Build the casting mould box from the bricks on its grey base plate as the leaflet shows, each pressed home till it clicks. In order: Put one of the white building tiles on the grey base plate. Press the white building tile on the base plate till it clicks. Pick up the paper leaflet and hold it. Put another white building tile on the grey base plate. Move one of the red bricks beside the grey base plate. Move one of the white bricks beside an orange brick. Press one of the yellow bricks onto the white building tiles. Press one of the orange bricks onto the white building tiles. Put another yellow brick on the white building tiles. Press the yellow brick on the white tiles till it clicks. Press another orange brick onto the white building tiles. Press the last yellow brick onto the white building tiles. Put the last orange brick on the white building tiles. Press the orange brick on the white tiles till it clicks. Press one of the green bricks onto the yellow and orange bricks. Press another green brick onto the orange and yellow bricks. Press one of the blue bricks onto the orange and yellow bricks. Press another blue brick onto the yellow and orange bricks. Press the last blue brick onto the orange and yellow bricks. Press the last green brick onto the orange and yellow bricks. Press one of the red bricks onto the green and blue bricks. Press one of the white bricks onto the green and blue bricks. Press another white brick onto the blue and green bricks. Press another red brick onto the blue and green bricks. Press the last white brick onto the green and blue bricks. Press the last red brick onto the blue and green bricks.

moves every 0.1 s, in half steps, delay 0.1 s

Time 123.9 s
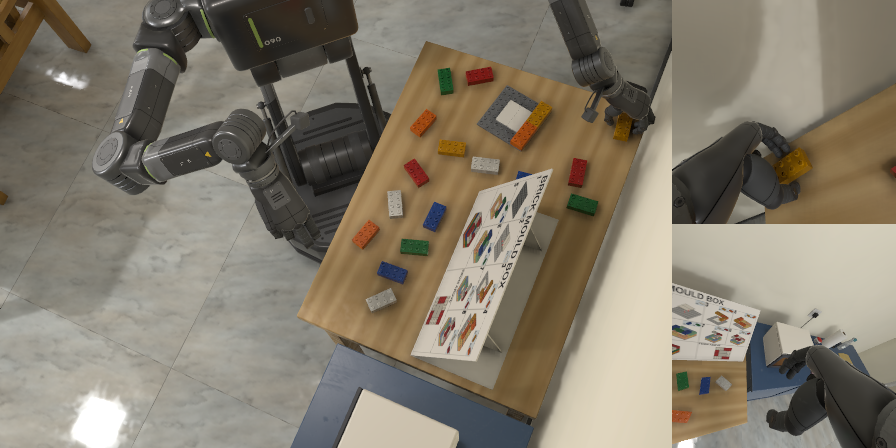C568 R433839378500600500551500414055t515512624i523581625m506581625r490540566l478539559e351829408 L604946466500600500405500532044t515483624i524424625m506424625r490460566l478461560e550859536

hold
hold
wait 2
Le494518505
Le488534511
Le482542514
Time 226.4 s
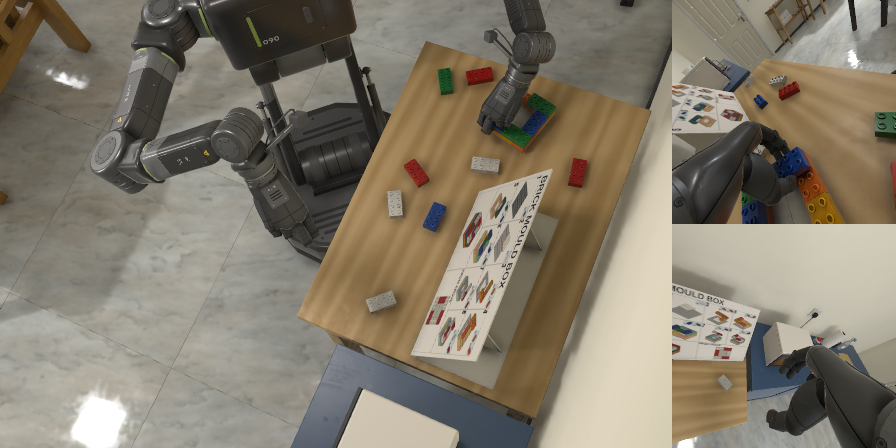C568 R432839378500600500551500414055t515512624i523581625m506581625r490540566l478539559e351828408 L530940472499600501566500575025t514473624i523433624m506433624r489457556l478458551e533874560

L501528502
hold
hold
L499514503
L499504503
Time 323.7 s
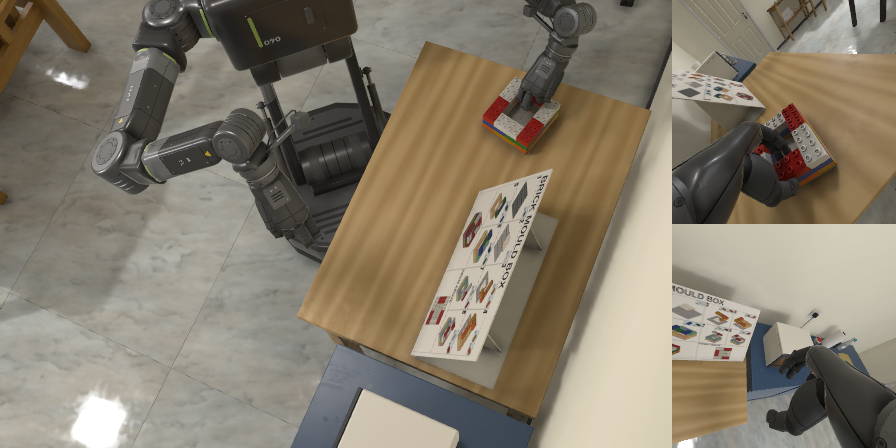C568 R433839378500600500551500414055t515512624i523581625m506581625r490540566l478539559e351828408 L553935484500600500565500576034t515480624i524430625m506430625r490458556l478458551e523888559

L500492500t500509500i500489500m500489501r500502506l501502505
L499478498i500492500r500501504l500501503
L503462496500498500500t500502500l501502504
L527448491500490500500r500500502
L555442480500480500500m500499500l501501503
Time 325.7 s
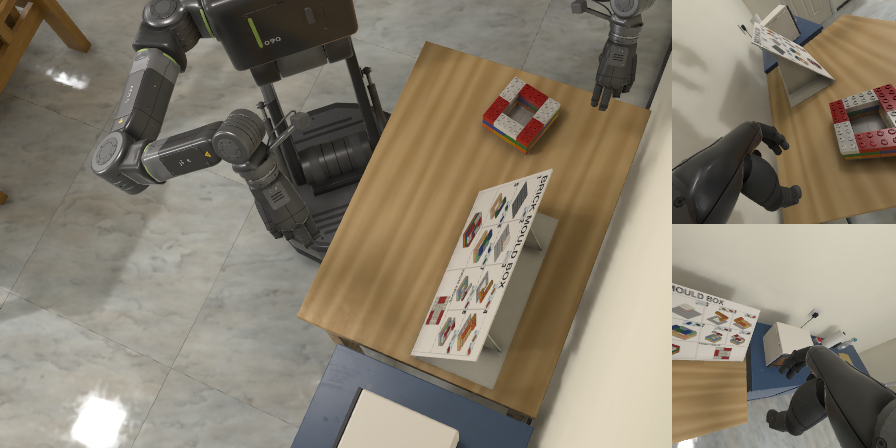C568 R433839378500600500551500414055t515512624i523581625m506581625r490540566l478539559e351828408 L587913472500600500527500596054t515488624i524419625m506419625r490460566l479461560e540876545

hold
hold
hold
hold
hold
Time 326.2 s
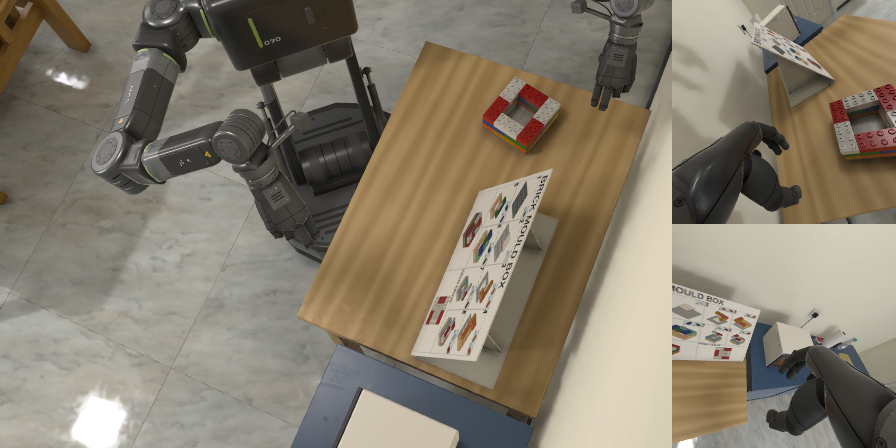C568 R433839378500600500551500414055t515512624i523581625m506581625r490540566l478539559e351828408 L587913472500600500527500596054t515488624i524419625m506419625r490460566l479461560e540876545

done
